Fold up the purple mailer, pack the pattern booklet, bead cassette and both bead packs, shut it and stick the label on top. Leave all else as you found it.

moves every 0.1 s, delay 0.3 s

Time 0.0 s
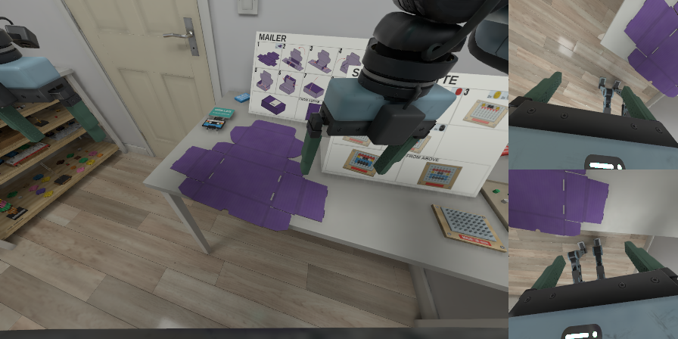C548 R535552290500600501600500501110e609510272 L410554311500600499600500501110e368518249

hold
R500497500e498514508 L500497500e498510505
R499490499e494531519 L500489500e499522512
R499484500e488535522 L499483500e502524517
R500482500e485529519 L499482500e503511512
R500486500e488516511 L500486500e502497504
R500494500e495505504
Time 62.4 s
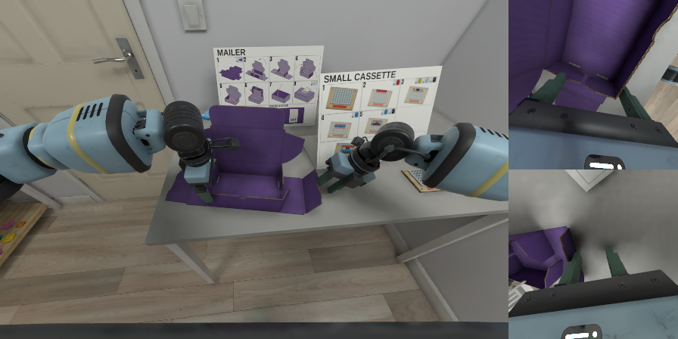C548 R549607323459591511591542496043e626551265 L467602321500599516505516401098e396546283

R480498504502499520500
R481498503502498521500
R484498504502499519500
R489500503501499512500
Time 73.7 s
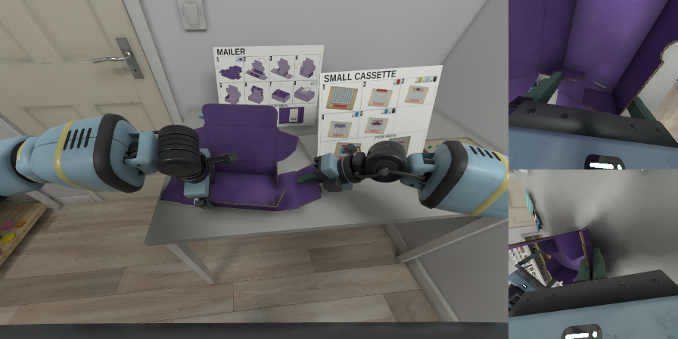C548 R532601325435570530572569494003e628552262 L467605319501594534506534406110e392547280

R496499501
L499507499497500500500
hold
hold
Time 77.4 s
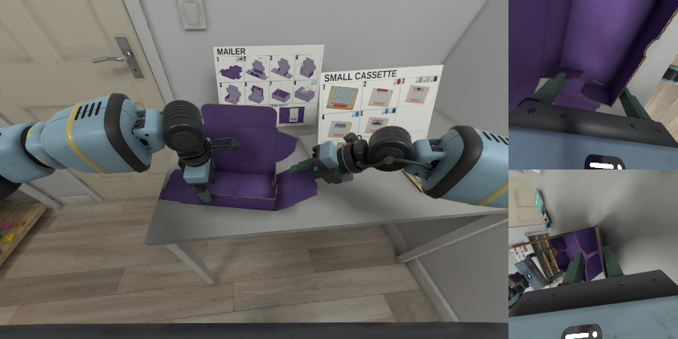C548 R533592325435570528572569497036e630548260 L467602320499599516505516401098e396545283

hold
hold
hold
hold
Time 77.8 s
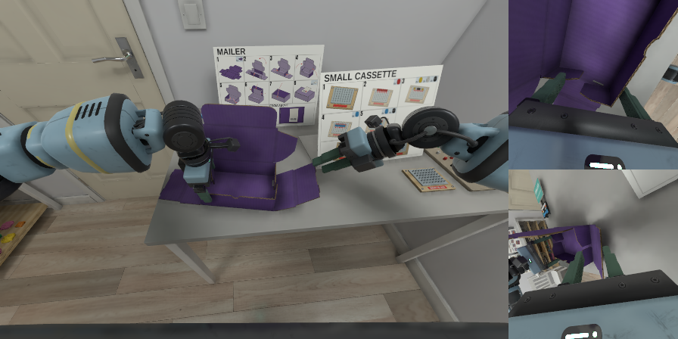C548 R543584324434572522575566508036e632546257 L467602320499599516505516401098e396545283

hold
R500501502
hold
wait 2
R509511500500500497488 L500505498
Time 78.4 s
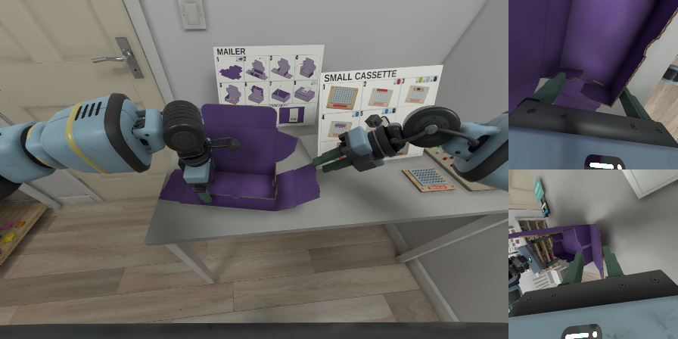C548 R543584324435572522575566507036e632547257 L467602320499599516505516401098e396545283

R518521500499501495500 L500502499
R518527500499501494500 L500501500
R510527500499501493500e500501500 L500500501497500500503
R495522501e494499509 L500500501498500500500
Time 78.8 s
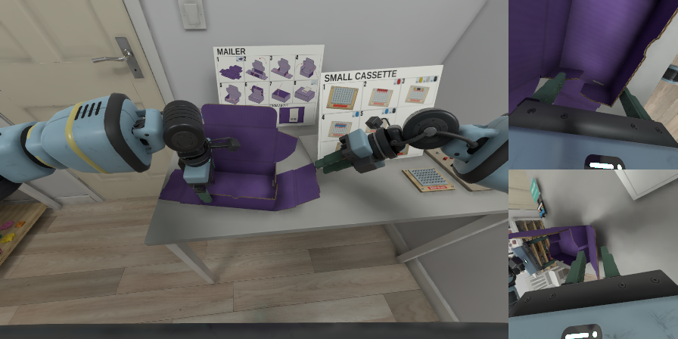C548 R547589324437575522578563507024e633547255 L467601320499599515505515401098e396545282

R484513503500500498500e491502513
R487507502
hold
hold
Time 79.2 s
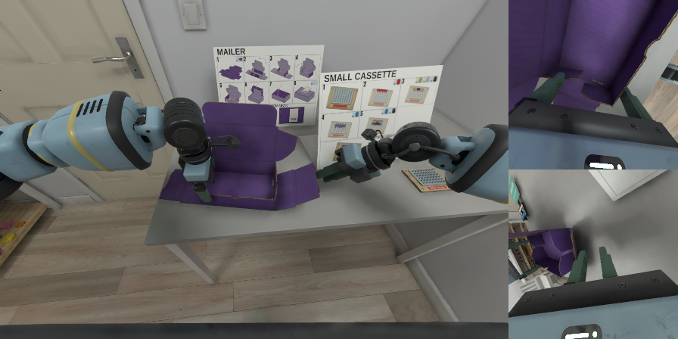C548 R546598325443579522582558506024e631549258 L467601320499599513505514401101e396545283

hold
hold
hold
R500499500
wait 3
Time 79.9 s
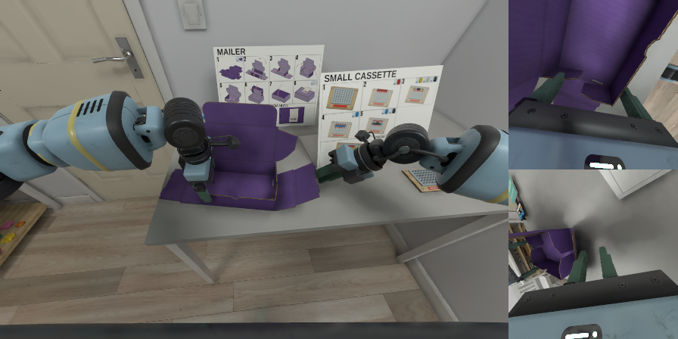C548 R545599325443579522582557506024e631549259 L467601321499599513505513401101e396545283

R493492500500500502500 L500501500
R485484501500500503522
R479485502501500504500
R476490503502499505529
R475495503502499505500
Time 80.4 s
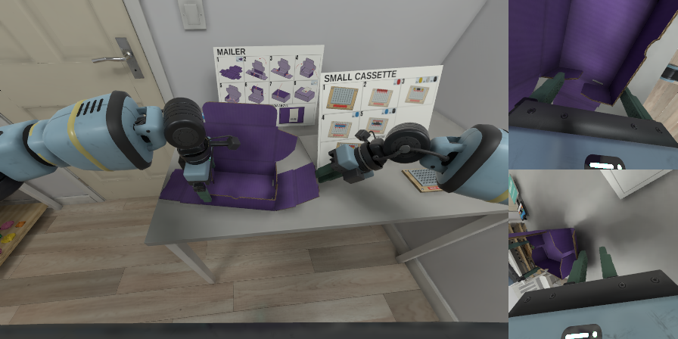C548 R543596325441578522581559506024e630548260 L467601321499599513505513401101e396545283

R475500503502499505511
R474504503503498505500e489505512 L500501500
R474506503503499503500e488503513
R475508502502500501500e487501514
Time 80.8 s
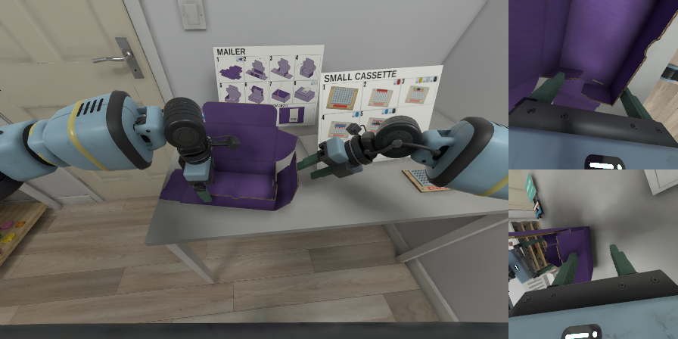C548 R532592326436573523576564508066e626550265 L467601321499599513505513401101e397545283

R476508502502500498494e484500516
R480505502502501492500
R484500502502503488500
R491499501502503491500
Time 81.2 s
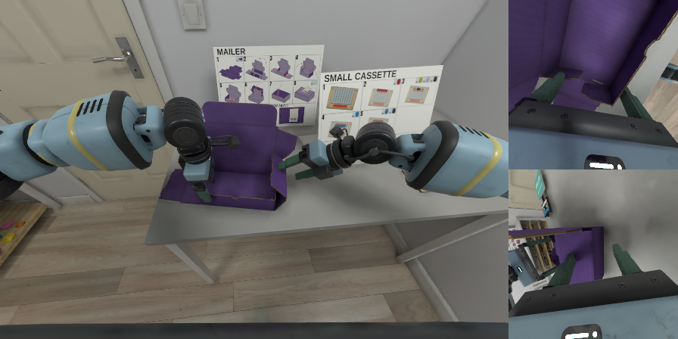C548 R522594327433570525574567511070e622550269 L467601321499599513505513401101e397545283

hold
R501501500
R501501500499500500488
hold
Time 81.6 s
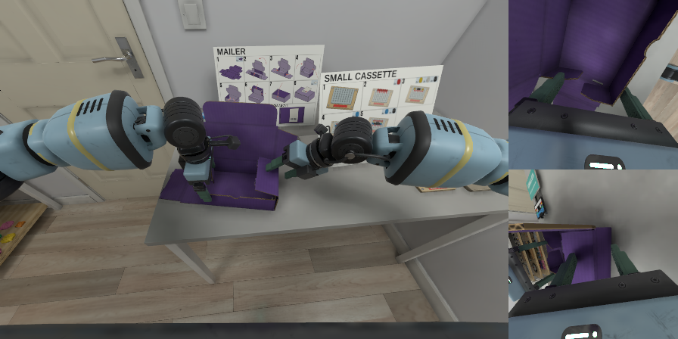C548 R516595327443577530582556510064e615547276 L467601321499599513505513401101e397545283

R500501501500500499500
hold
hold
hold
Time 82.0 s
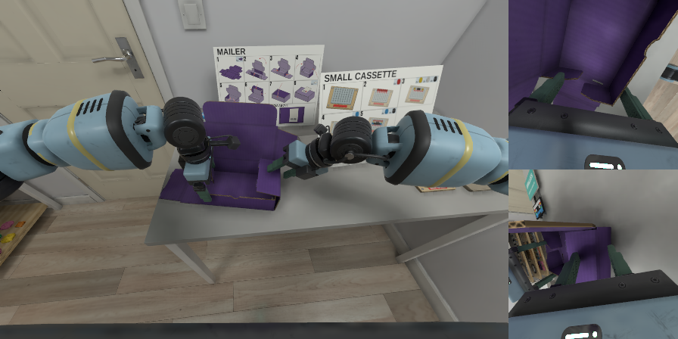C548 R516595327443577529582557510052e615547276 L467601321499599513505513401101e397545283

L500501501
R499501501500500499490 L500500501
R494502501501503491500
R490503502503506483483
R489503501505507480500
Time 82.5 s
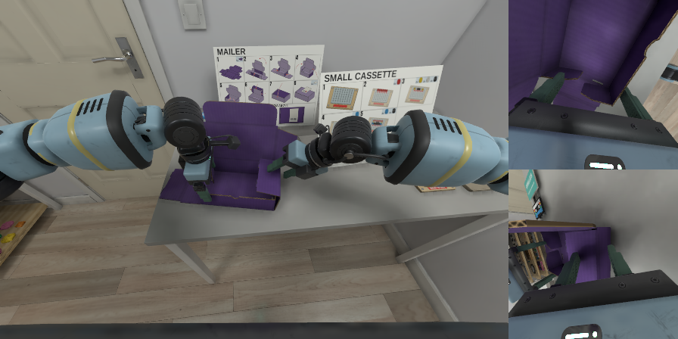C548 R515595327444577529582556510051e614547276 L467601321499599513505513401101e397545283

R493506501506507480500
R499510500509507481500
R502514500512507483490
R504515500514507485490
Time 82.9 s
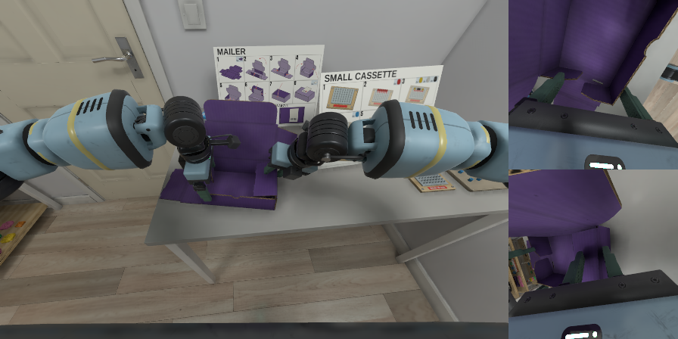C548 R512597328470587539595531504035e602540284 L467601321499599513505513401101e397545283

R504515499515507487495e473500510
R504514499515507488500
R504512499513507490500
R503510499507504494497
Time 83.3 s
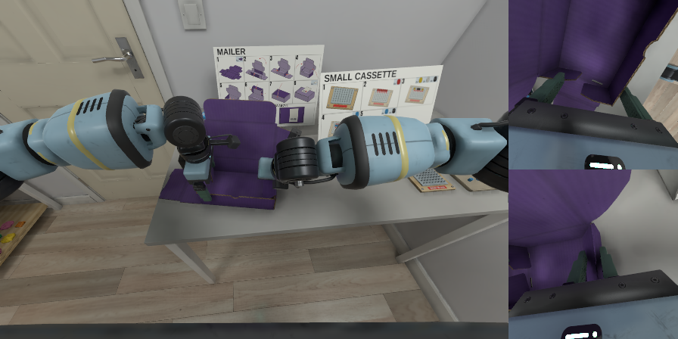C548 R513602328495581559600509497022e590539289 L467601321499599513505513401101e397545283

hold
hold
hold
hold
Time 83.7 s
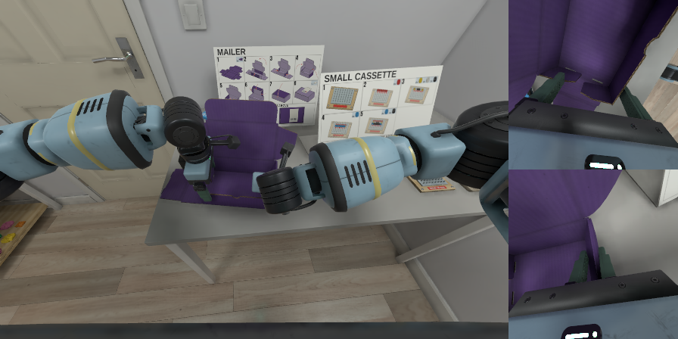C548 R514604328506572569600500491020e584541292 L467601321499599513505513401101e397545283

hold
hold
hold
hold
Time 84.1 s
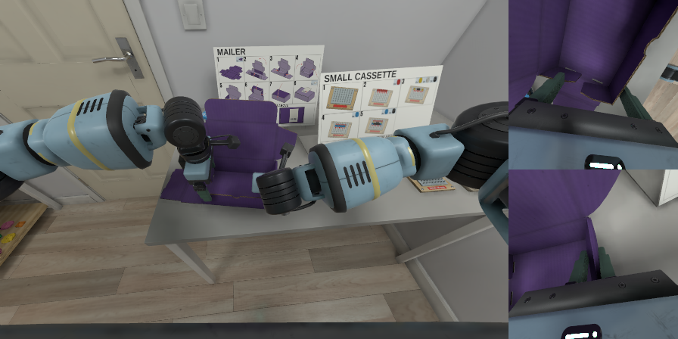C548 R514604328506572569600500491020e584541291 L467601321499599513505513401101e397545283

R503504500 L497500502500502500508
L495499503
hold
hold
